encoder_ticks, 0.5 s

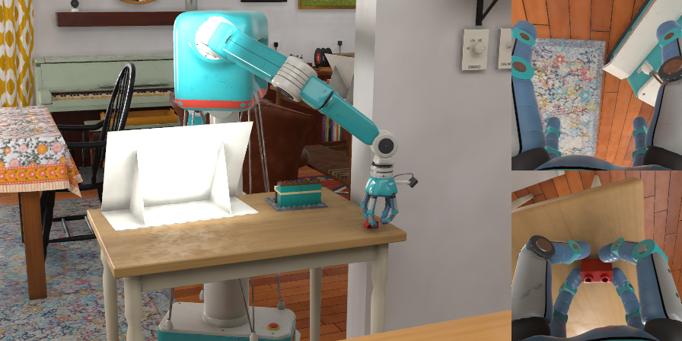R joints 60 49 -94 50 -79 54 -49, 515 -441 762, -1 -1 -100, -50 -87 1, 32, tips 0 -18 119, 12 0 118, 0 28 123, -28 0 122. L joints -38 7 1 46 65 -13 96, -131 349 475, 7 -3 -100, 97 -22 8, 126, tips 0 73 123, 73 0 123, 0 -73 123, -73 0 123. Torso joints 514. Base. Camera 469 -2310 1339, -15 96 -23, 99 15 0
2729,2603,978,2617,1154,2658,1485,32,0,-18,119,12,0,118,0,28,123,-28,0,122,1617,2125,2063,2574,2792,1898,3137,126,0,73,123,73,0,123,0,-73,123,-73,0,123,514,0,0,2048

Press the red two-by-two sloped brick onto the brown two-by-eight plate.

2756,2643,974,2681,1145,2674,1516,27,0,-26,123,26,0,123,0,25,123,-24,0,123,1617,2124,2063,2574,2790,1898,3138,126,0,73,123,73,0,123,0,-73,123,-73,0,123,514,0,0,2048
